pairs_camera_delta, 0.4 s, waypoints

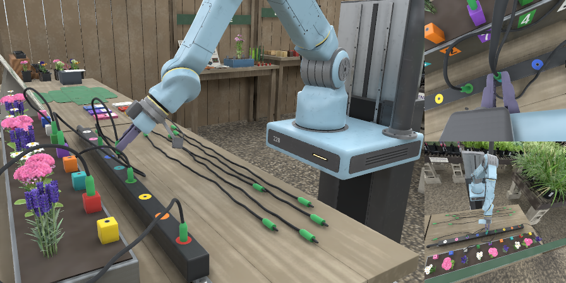R -201 6 827, -68 74 -2, -34 -28 90, 10. Base. Camera 352, 0 -95 -30

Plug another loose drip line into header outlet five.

rotation rx=+0.0 ry=+0.2 rz=+0.0 grip=-10 | base forward=+0 left=+0 turn_left=+0.0
